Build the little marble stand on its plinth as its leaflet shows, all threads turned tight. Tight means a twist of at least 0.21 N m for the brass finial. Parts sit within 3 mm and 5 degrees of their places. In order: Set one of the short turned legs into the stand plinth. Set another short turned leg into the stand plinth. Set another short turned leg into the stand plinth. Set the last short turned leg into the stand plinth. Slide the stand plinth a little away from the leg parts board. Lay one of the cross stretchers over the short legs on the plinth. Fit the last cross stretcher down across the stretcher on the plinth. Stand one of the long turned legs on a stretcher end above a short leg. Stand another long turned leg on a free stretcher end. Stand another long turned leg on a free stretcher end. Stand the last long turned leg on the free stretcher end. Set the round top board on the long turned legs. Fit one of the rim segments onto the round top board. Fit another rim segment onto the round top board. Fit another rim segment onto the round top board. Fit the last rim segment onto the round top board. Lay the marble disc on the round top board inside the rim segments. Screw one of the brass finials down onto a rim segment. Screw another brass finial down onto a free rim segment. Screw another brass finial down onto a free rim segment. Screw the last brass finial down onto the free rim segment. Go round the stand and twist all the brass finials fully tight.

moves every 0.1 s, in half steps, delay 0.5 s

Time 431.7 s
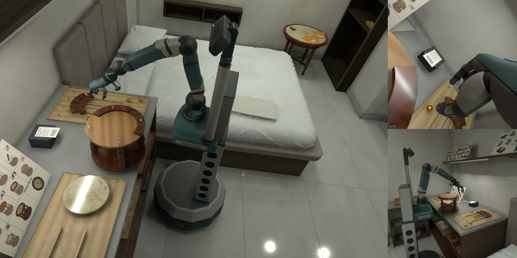C545 R391747548488599511402490485028t515517624i515577625m506544575e506662551

R436552591501510496500
R435552589502510498500
R435554589502510498500
R435554589502508498500
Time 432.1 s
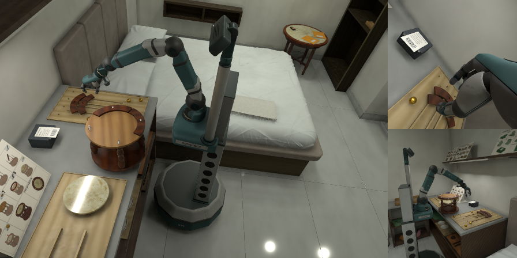C545 R377755567493599514400493495028t515517624i515577625m506544575e490668555

R437552585502508498500
R444546576502506498500
R454538563502506498500
R468528547
